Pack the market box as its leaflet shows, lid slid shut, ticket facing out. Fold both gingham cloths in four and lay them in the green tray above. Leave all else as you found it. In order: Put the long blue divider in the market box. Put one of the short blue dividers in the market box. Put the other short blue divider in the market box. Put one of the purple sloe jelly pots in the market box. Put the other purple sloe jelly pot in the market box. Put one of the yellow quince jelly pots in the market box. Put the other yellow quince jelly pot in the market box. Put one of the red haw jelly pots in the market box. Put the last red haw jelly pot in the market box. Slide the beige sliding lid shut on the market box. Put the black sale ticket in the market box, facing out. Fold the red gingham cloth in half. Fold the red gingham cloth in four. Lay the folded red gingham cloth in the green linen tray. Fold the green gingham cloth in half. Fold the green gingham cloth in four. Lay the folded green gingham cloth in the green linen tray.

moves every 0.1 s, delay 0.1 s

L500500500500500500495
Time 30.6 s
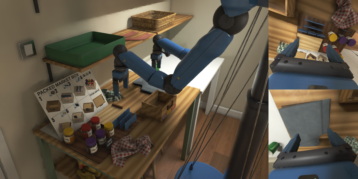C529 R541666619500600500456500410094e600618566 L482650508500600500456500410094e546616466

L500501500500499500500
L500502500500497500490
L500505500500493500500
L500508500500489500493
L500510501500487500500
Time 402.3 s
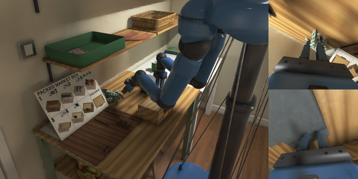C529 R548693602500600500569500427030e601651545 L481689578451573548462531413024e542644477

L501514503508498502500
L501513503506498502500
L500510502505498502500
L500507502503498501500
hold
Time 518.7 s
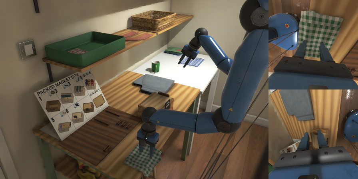C529 R578636573465592520579540454030e637617500 L517699441496600502414495550047e586618400

L514491491507501511505
L512496492508500512504
L510500494508500513500
L509501495507500513506
L508502495507500513500
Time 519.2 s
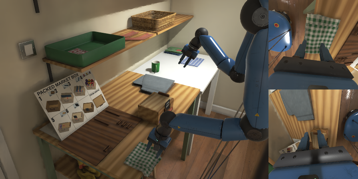C529 R578636572465591520579540454030e637617500 L524695436474595516418470549052e605616389

L508503495508500512503
L508504495508500512500
L507504495508500513500
L507504496508500513500
L506504497508500513503
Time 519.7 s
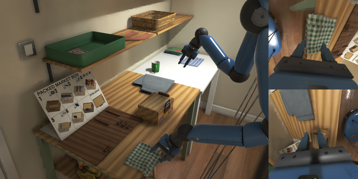C529 R578636572465591520579540454030e637617500 L528697434452583528428445542055e618611382

L505506497507500513500
L505507497507500512500
L504507497508500512500
L503507497508500513500
L503506498508500513500
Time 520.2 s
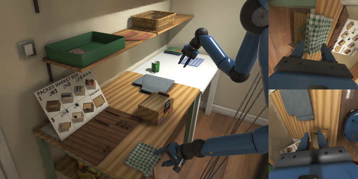C529 R578636572465591520579540454030e637617500 L531701432434565539444424533058e621609379

L503507498508500512505
L502509499508501512500
L500509500507501513500
L499509501507500512500
L499508501507500511497
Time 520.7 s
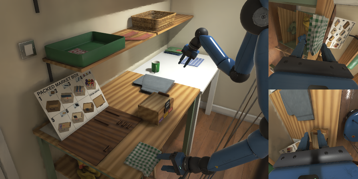C529 R578636572465591520579540454030e637617500 L533705431422541547465409521063e615613384

L499506501505500508500
L499504500503500505500
L500502500501500502507
hold
L501500500500500500500
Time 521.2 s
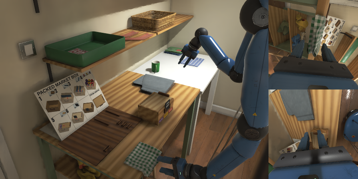C529 R578636572465592520579540454030e637617500 L532708432417526549478403513060e602617391

hold
hold
hold
L499500500500500500506
L498500500500500500511
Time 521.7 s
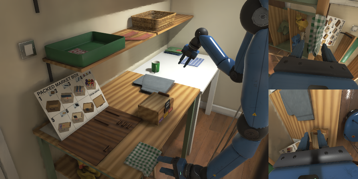C529 R578636572465591520579540454030e637617500 L532708432417526549478403513065e602617391

L497501500
L496502500500500500506
L495501501
L495501501
L494502501
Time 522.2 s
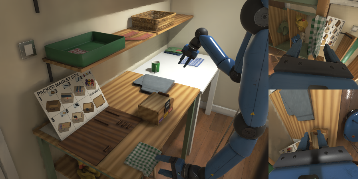C529 R578636572465591520579540454030e637617500 L530709432417526549478403513077e600617393

L492501501
L491500502
L490500503
L488500504
L487500503
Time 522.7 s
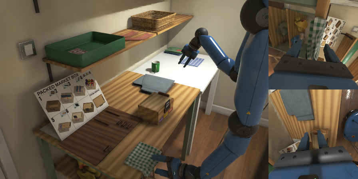C529 R578636572465591520579540454030e637617500 L525709433417526549478403513077e596618396

L488500503
L487500504
L488500504
L489499503
L492498502
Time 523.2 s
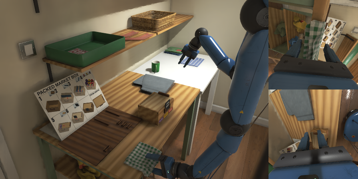C529 R578636572465591520579540454030e637617500 L518709435417526549478403513077e590618398

L494497501
L497496500
L500496500
L503496499
L503495499
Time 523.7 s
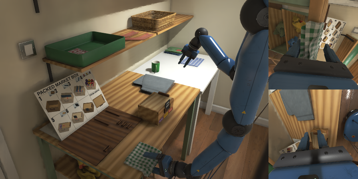C529 R578636572465591520579540454030e637617500 L516708435417526549478403513077e592618398

L504496499
L504497499500500500496
L505497499
L504497499500500500493
L503497500
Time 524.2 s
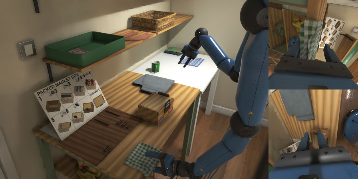C529 R578636572465591520579540454030e637617500 L518706435417526549478404514077e597617395

L504498500500500500491
L503497501
L502497502500500500496
L502497502
L503497502500500500496
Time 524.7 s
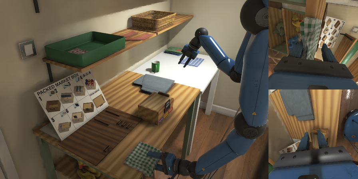C529 R578636572465591520579540454030e637617500 L520704435417526549478404514062e601617394

L503497502
L502497502500500500495
L502498501
L502498502501500501496
L502498502
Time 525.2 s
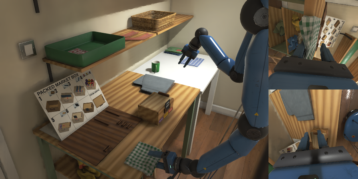C529 R578636572465591520579540454030e637617500 L521703436417526549478403513049e603616392

L502497502500500500500
L503497502
L502498502
L501498501
L501499501500500500503
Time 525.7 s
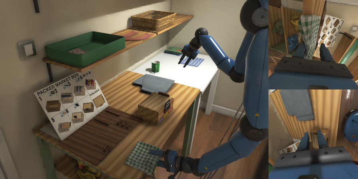C529 R578636572465591520579540454030e637617500 L522702437417526549478403513049e604616390

hold
hold
L500499500500500500495
hold
L500500500
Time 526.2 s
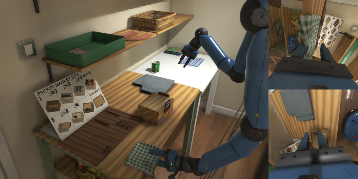C529 R578636572465591520579540454030e637617500 L523702438417526549478403513052e604616389

L500500500500500500505
hold
hold
L500500500500500500493
L500501499500500500485
L500502499
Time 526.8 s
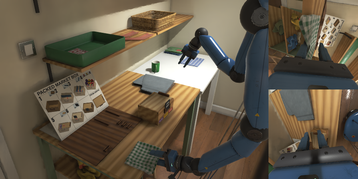C529 R578636572465591520579540454030e637617500 L523702438417526549478403513033e604616389

L500502500500500500493
L500502500
L501503500500500500493
L501503500
L501503500500500500493
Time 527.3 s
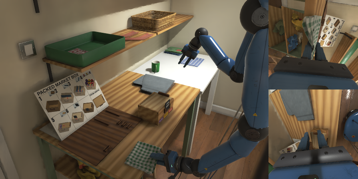C529 R578636572465591520579540454030e637617500 L523703438417526549478403513018e602616390

L501503500
L500503499500500500495
L500503500500500500496
L501503500
L501503500
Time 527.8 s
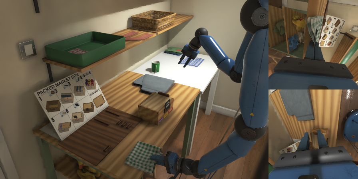C529 R578636572465591520579540454030e637617500 L523705438417526549478403513007e600617392

L500503499
hold
L500501500
hold
hold
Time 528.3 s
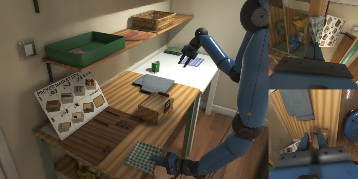C529 R578636572465591520579540454030e637617500 L523706437417526549478403513007e598617393

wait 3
L500499500
L500497500
L500496500
L500495500
L500494500
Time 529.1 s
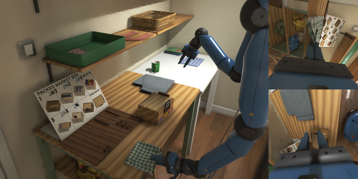C529 R578636572465591520579540454030e637617500 L523705437417526549478403513007e600617392

L499493500
L499491500
L499490501
L498486502
L497483502499500499500
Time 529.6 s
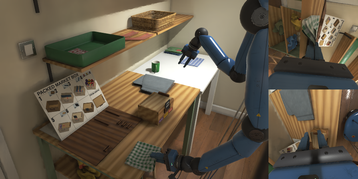C529 R578636572465591520579540454030e637617500 L522700438417526549478403513007e605616389

L496481502
L496480502500500499500
L496479502500500499500
L495479503499500499500
L494480504499500499500
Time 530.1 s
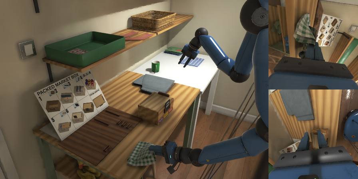C529 R578636572465591520579540454030e637617500 L520688439418529549475404515007e615612383

L494480504
L494480504500500499500
L494480503499500498500
L494480503
L494481504499500499500
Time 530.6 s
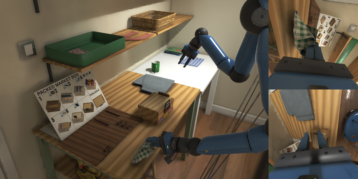C529 R578636572465591520579540454030e637617500 L517678441418532548473405516007e619611381

L494482504
L494483503500500499500
L496487502
L498491502
L499496501500500500500
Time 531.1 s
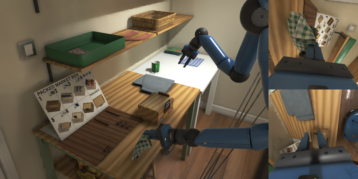C529 R578636572465591520579540454030e637617500 L514670443419534548471406517007e621610379

hold
hold
hold
L500499500
hold
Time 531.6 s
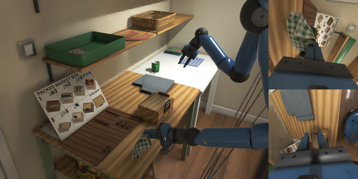C529 R578636572465591520579540454030e637617500 L514669443419534548471406517007e621610379

hold
hold
hold
hold
hold
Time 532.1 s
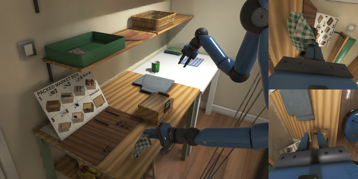C529 R578636572465591520579540454030e637617500 L514669443419534548471406517007e621610379

hold
hold
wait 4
L498495501
L496489502499500499500
L493480505
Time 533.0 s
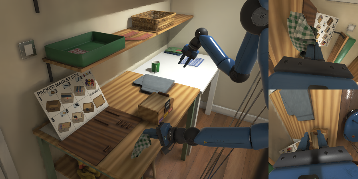C529 R578636572465591520579540454030e637617500 L513668443419534548471406517007e621610379

L490473507
L488469507
L487466507
L487466508500500499500
L487466508
